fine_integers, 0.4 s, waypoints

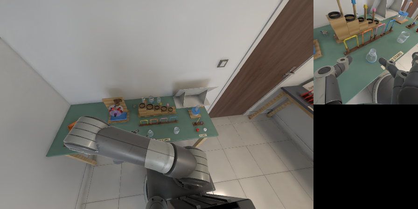R 388 221 126, 66 -50 -56, -62 -79 -2, 77, tips 0 -51 176, 30 124 157, 0 49 178, -30 125 157. Base. Camera 14 147 999, 61 -9 -79, -14 -99 0
38798,22085,12645,24073,-8450,12842,7721,0,-5144,17631,3034,12417,15682,0,4906,17811,-3034,12478,15671,0,0,0

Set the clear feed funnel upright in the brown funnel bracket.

38491,19496,6957,23587,-7492,11696,7784,0,-5183,17633,3034,12374,15704,0,4936,17813,-3034,12525,15665,1,0,0
